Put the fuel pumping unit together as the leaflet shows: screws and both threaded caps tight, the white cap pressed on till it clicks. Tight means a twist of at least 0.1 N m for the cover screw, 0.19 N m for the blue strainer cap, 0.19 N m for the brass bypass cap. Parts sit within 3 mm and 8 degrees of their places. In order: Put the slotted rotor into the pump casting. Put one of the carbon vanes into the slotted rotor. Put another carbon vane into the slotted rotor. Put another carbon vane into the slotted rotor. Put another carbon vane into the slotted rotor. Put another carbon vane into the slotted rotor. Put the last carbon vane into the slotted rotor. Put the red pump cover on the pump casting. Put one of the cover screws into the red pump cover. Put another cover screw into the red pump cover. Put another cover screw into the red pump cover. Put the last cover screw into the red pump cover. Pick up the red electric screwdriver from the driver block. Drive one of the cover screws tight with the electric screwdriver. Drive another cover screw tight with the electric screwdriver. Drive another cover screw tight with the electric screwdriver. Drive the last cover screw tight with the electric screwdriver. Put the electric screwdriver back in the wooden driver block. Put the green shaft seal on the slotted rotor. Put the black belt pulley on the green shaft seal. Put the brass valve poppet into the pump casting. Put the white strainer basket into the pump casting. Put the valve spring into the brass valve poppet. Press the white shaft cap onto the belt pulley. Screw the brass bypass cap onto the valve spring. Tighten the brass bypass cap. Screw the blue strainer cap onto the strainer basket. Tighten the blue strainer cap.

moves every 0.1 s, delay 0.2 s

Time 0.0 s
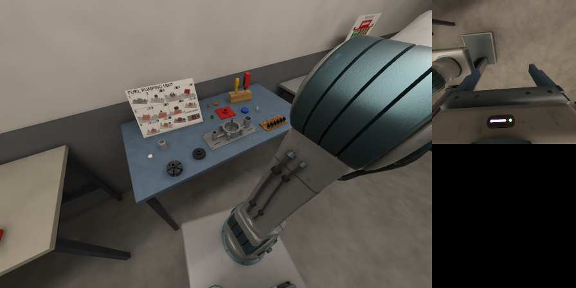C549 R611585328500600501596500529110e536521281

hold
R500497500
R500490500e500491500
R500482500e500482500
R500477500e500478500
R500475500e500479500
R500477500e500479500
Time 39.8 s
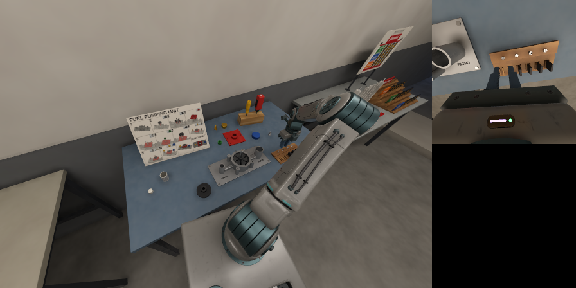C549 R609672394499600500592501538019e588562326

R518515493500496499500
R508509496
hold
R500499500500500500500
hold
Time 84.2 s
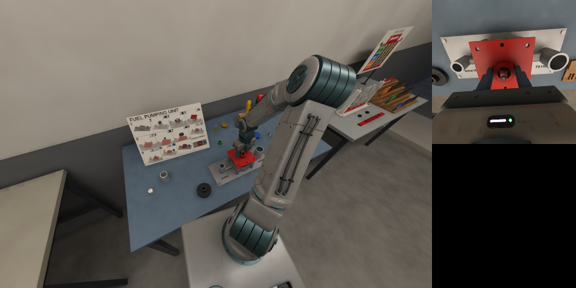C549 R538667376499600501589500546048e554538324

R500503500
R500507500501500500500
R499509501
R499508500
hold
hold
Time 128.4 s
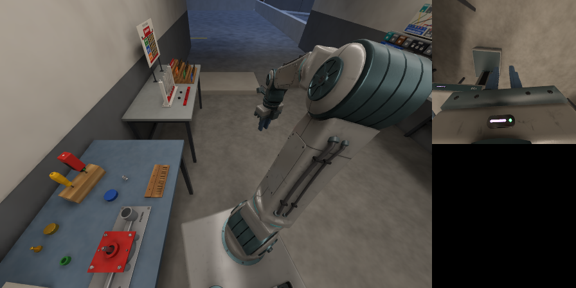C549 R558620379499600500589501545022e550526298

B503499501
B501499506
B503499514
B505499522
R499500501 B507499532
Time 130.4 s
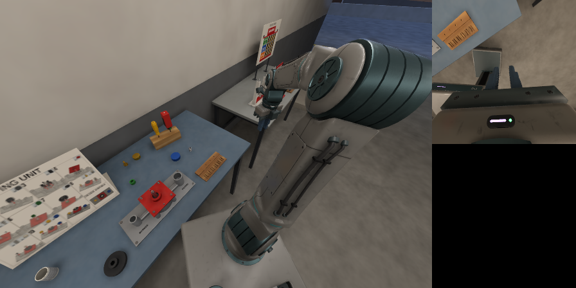C549 R557620379499600500589501545022e550526298

B520502586
B519502582
B518502578
B517501573
B515501567
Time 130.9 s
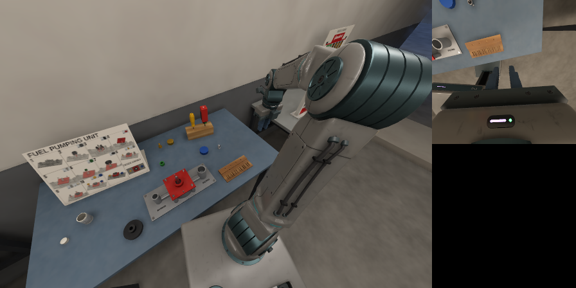C549 R557620379499600500589501545022e550526298

B514501561
B513501555
R501500500 B511501547
B509501539
B508501531
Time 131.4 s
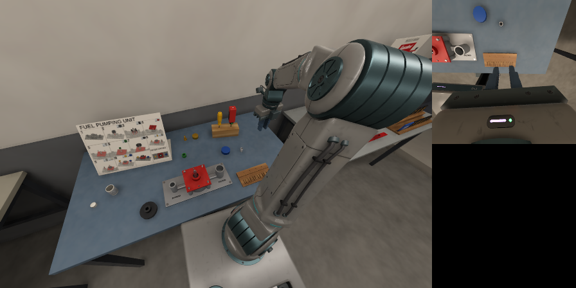C549 R557620379499600500589501545022e550526298

B506501523
B504501515
R501499499
hold
hold
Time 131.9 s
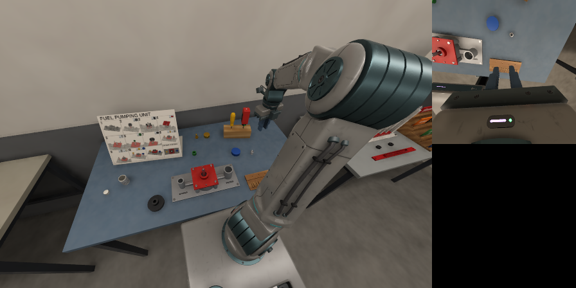C549 R557620379499600500589501545022e550526298

hold
hold
R498499513500503500500 B500500500
R497498528500506500540
R496501541500508500540
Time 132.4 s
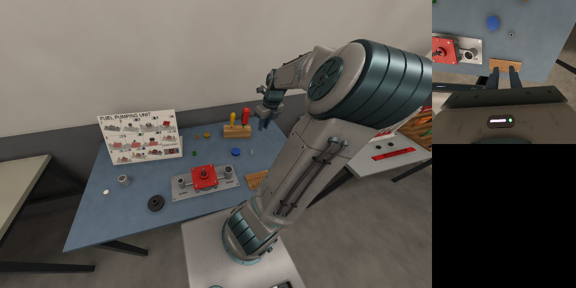C548 R557619382499600501590501543022e551527300

R495503547500509500529
R494505549500510500500
R494507549500510500500
R494508549500510500500
R494508549501510500500
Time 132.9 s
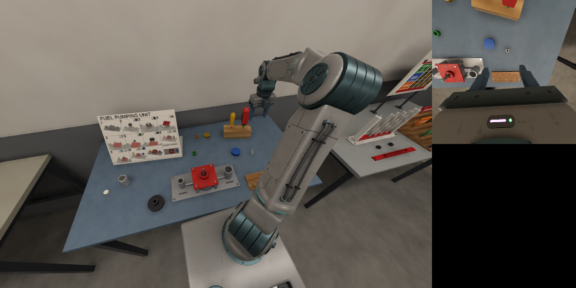C549 R554621406498600499596502527068e558538321

R494509549501510500500e499533542
R495510548501510500500e496536542
R496511546500510500500e491537541
R495511542500509499500e488538538
R496510532501506499500e489532529
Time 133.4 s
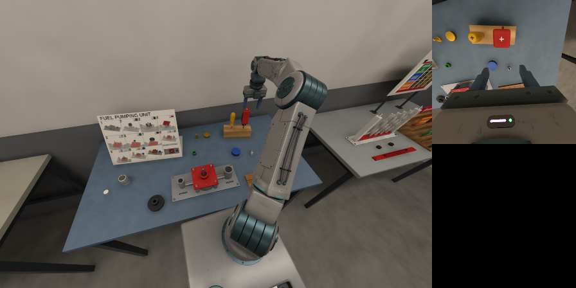C549 R551627432498600499600502509068e556557344

R498509521501504500500
R499504510
hold
hold
hold
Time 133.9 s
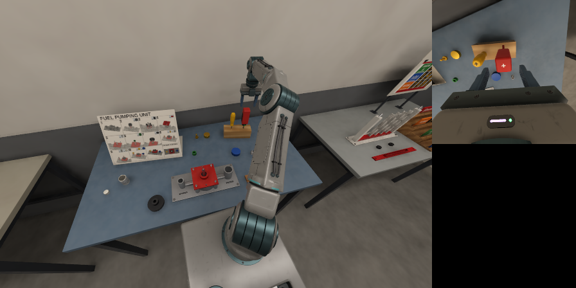C549 R550630442499600500600501502068e552568354

hold
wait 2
R500510500500501500500
R499520500499501499500
R500523500
R499520500
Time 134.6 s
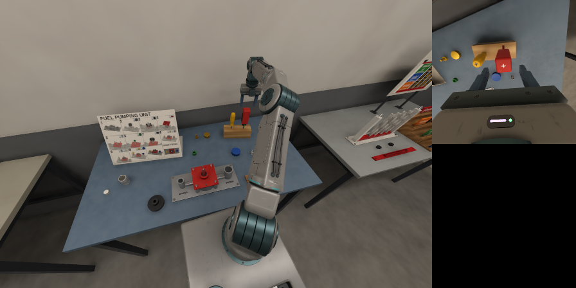C549 R550633442499600500600501501068e552568354

R500519499
R500519499
R500519500
R500519500
R500520500
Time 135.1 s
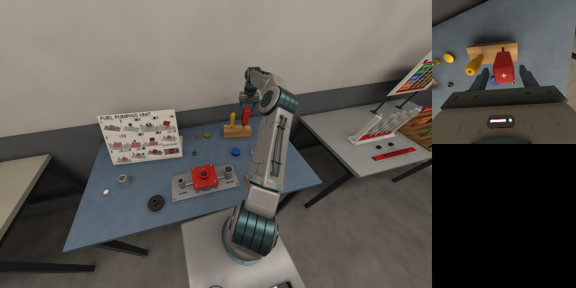C549 R550644441500600499600500501068e553571355

R500520500
R500519500
R500516500
R500509500
R500503500
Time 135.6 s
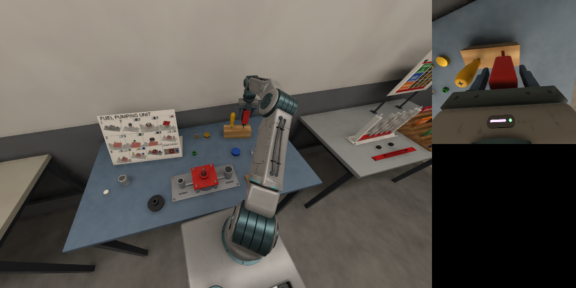C549 R550655441500600499600500501068e554574357

hold
R500500500500500500460
R500500500500500500460
R500500500500500500460
R500500500500500500490
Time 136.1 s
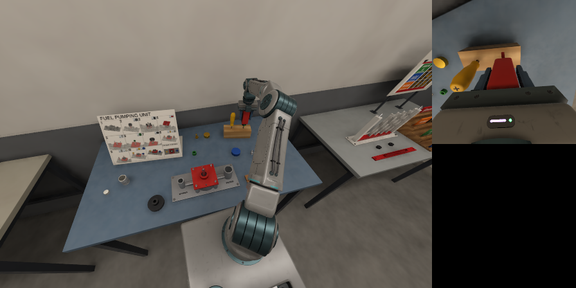C549 R550656441500600499600500501042e554574357

R500500500500500500490
R500500500500500500490
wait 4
R500482500
R500465500
R499453499
R497454495
R488464482e501473483
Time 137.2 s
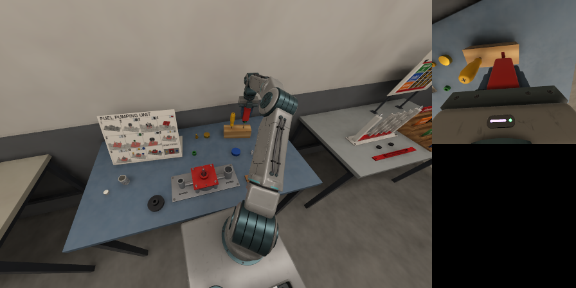C549 R550644442500600499600500501042e553570355

R479476469
R473485460
R470490457
R469493456
R469495455
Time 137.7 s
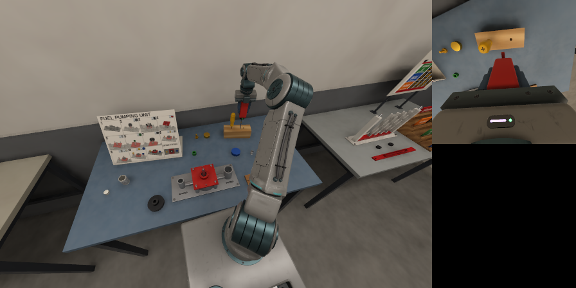C549 R539633425500600499600500501042e552551341

R469496455
R469497456
R470498456
R470499455
R469499455e487482470
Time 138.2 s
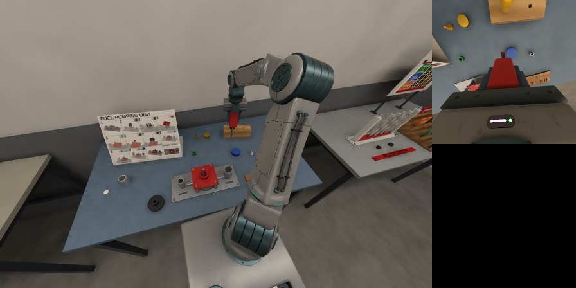C549 R522631401500600499600500501042e545536324

R469499456
R470501456500500501500
R469502456
R470502457
R472503461
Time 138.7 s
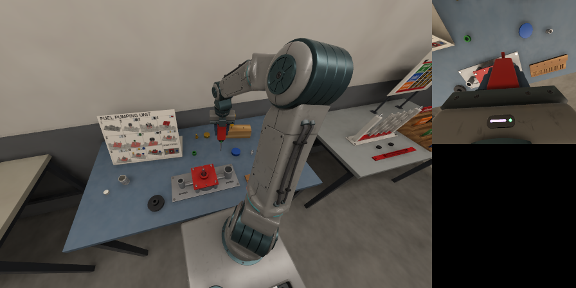C549 R505632377499600500600501501042e536527308

R479504469
R486505479
R493503490
hold
R500499500
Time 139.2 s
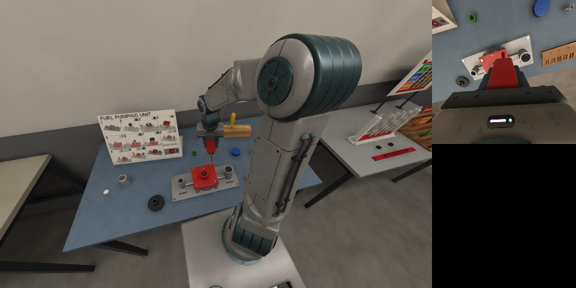C549 R495634363499600499600501501042e530524300

hold
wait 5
R500505500
R500510500
R500510500
R500508500
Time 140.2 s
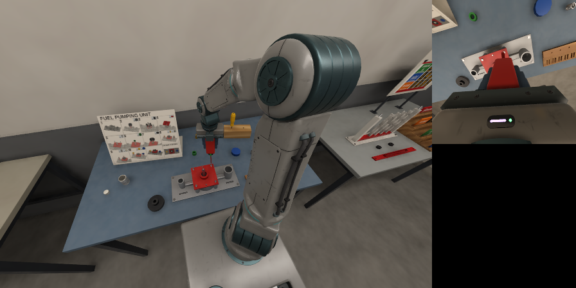C549 R495636363499600499600501501042e531525302

R500507499
R500507500
R500508500
hold
R501509500
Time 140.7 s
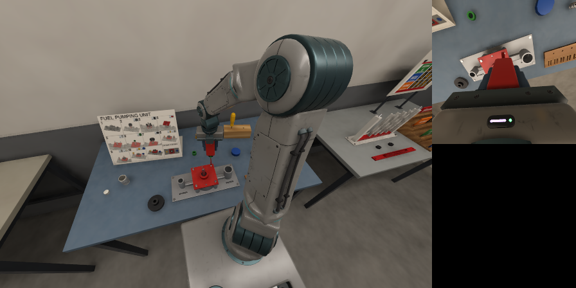C548 R495638363499600499600501501042e531525304

hold
hold
hold
hold
hold
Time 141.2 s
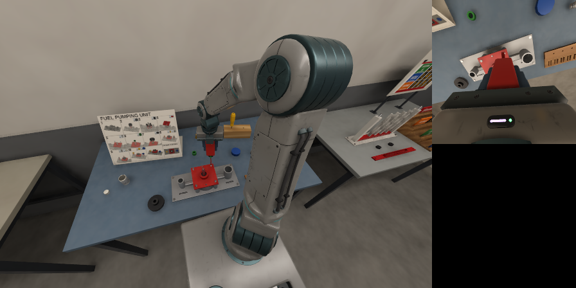C548 R495638363499600499600501501042e531525304

R500508500
hold
hold
hold
hold
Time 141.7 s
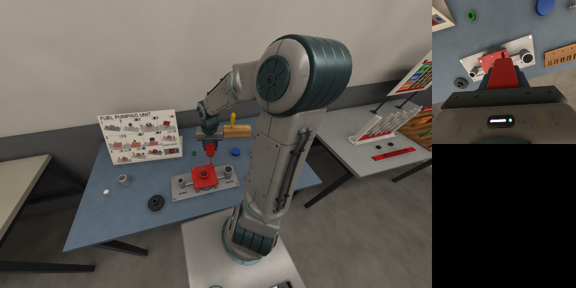C548 R495639363499600499600501501042e531525304

hold
hold
R500507500
hold
hold
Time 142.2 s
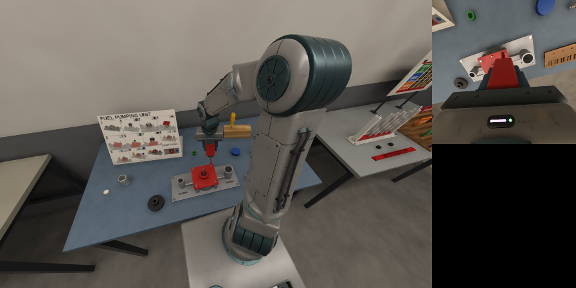C549 R495639363499600499600501501042e531525304

hold
hold
hold
hold
R500506500
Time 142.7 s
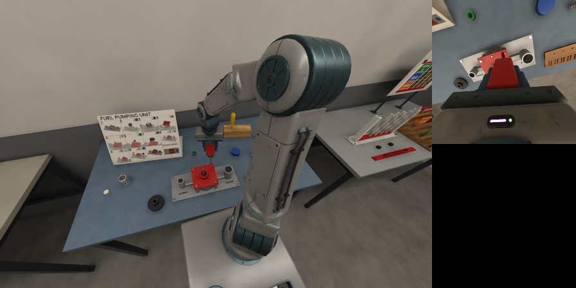C549 R495639363499600499600501501042e531525304

hold
hold
hold
R501506500
hold
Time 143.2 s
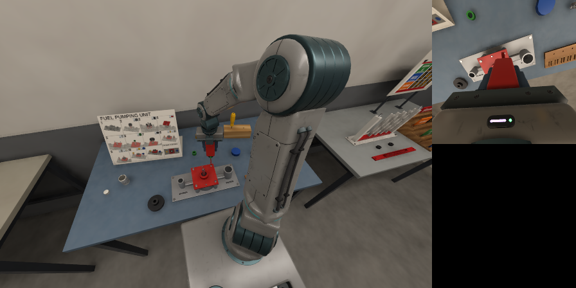C549 R495640363499600499600501501042e531525305

hold
hold
R500505500
hold
hold
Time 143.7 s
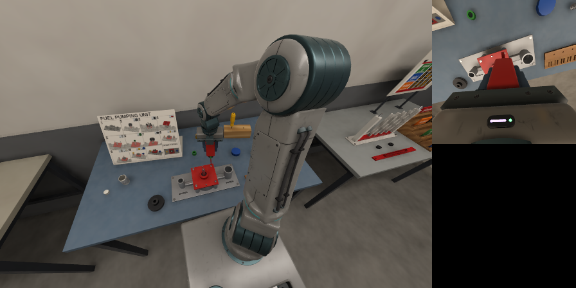C549 R495640363499600499600501502042e531525305

hold
hold
R500502500500501500500
R500499500500500500500
R501497500
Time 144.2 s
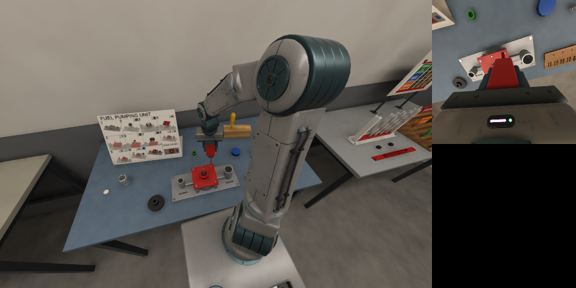C549 R495640363499600499600501503042e531525304

R499493500
R494484499
R485474497
R471476488
R461487480
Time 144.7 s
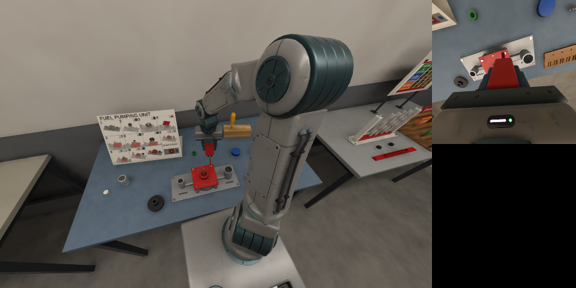C549 R492634362499600499600501503042e529524301

R462496470499501500500
R470501460
R484505454500501500500
R495508454500501500500
R503510462
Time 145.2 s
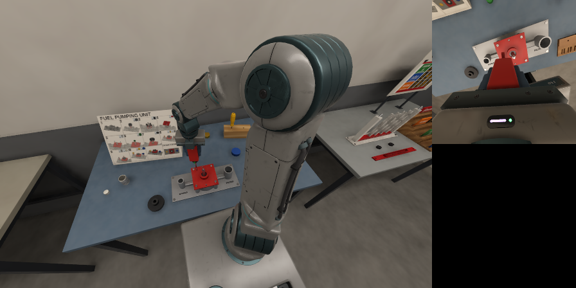C549 R475632345499600499600501502042e524522291

R506510473
R505510487
R502509496
R500509500
R500508500
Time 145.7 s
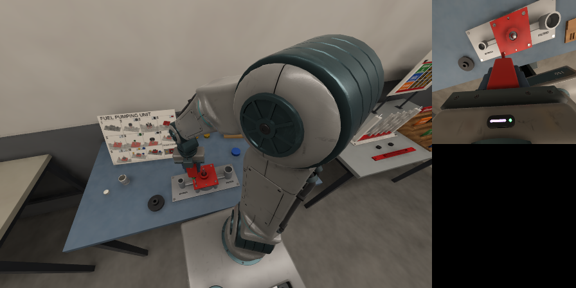C549 R477638332499600499600501501042e522521283

R501507499
R501507500
hold
hold
R501507500
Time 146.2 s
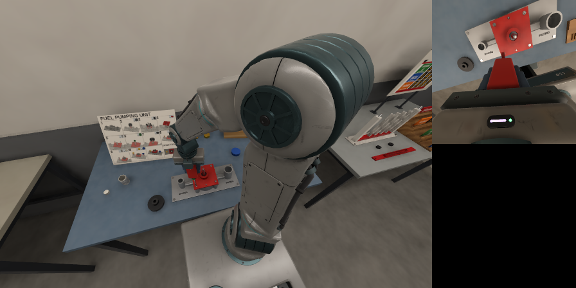C549 R476638333499600499600501501042e522522284

hold
R501507500
hold
hold
hold
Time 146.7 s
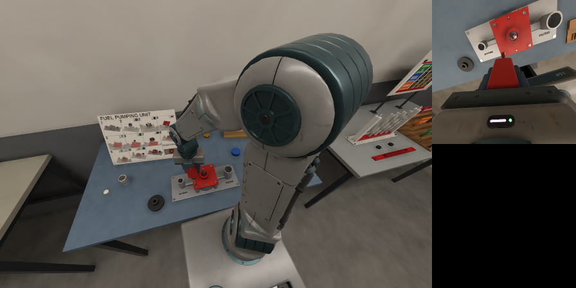C549 R476639333499600499600501501042e522522285

hold
hold
R501506500
hold
hold
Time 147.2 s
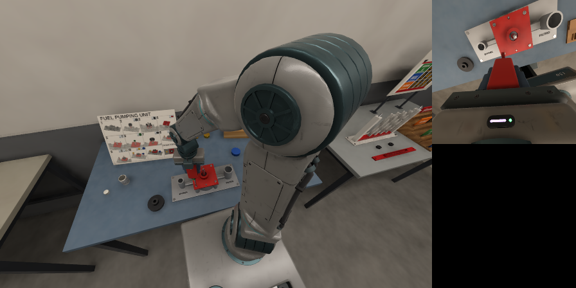C549 R476639333499600499600501501042e522522285

hold
hold
hold
R501505500
hold
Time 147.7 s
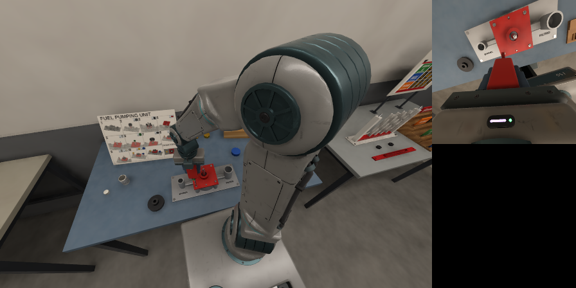C549 R476639333499600499600501501042e522522285

hold
R501505500
hold
hold
hold
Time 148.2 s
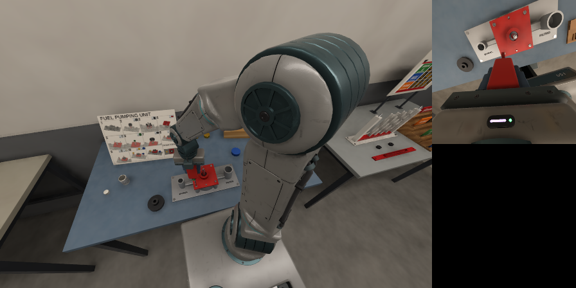C549 R476639333499600499600501501042e522522286

R501504499500501500500
hold
R501505500
hold
hold
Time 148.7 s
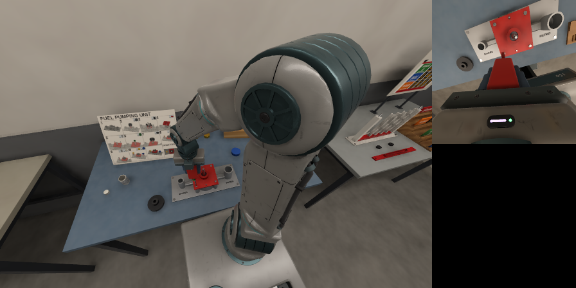C549 R476639333499600499600501503042e522522285

hold
R501502500500501500500
R501499500500500500500
R501497500
R500493501
R499487507
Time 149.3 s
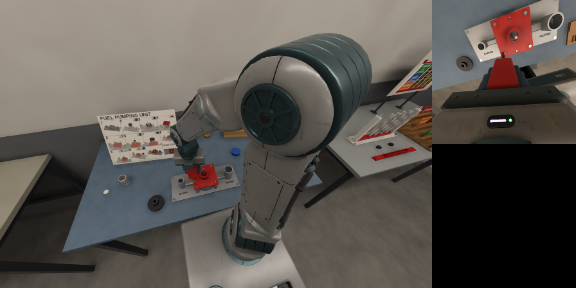C549 R477639332499600499600501503042e522522284

R497481515
R493485528500501500500
R489493539e511506546
R489499543500501500500
R492502539
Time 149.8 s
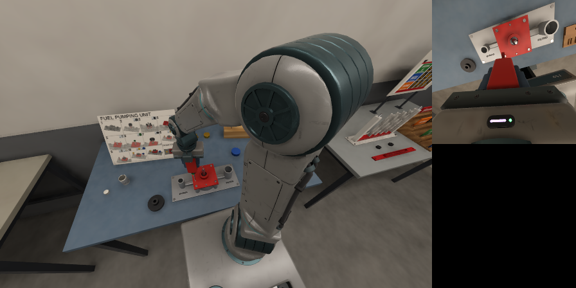C548 R474634342499600499600501502042e524523294

R493505526501501500500
R495508515
R498509507
R500508502
R500508499
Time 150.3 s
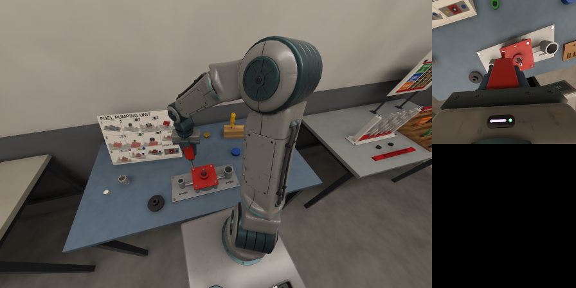C549 R471637356499600499600501501042e526527310

R500507500500500500500
R501507500
hold
hold
hold
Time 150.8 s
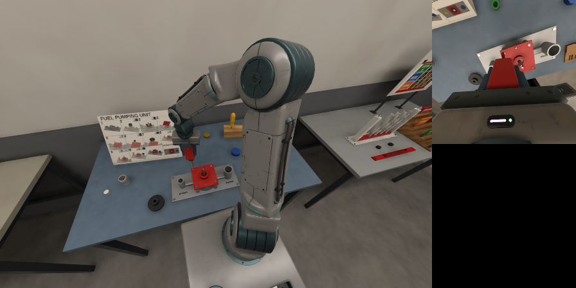C549 R470639357499600499600501501042e525528312

R500507500
hold
hold
R501507500
hold
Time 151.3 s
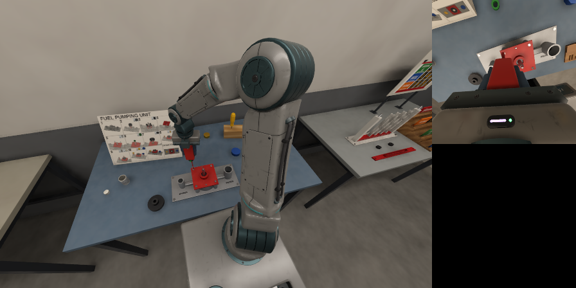C549 R470639357499600498600501501042e525528312

hold
R500507499
hold
hold
hold
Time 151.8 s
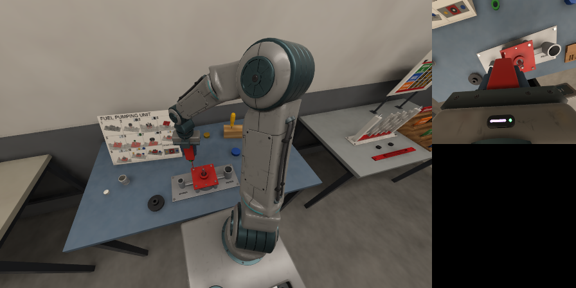C549 R470639357499600499600501501042e525528312

R501506500
hold
hold
hold
hold
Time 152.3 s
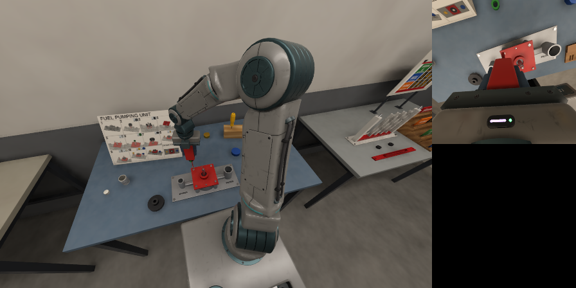C549 R470639357499600499600501501042e525528312

hold
hold
R500505500
hold
hold
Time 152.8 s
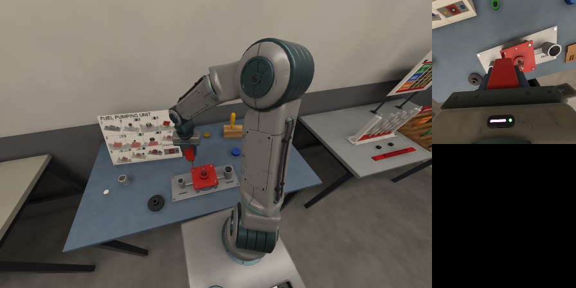C549 R470640357499600499600501501042e525528312

hold
hold
R501505500
hold
hold
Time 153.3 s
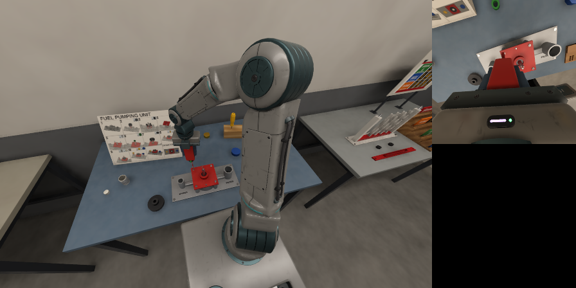C549 R470640357499600499600501501042e525528312

hold
hold
hold
hold
hold
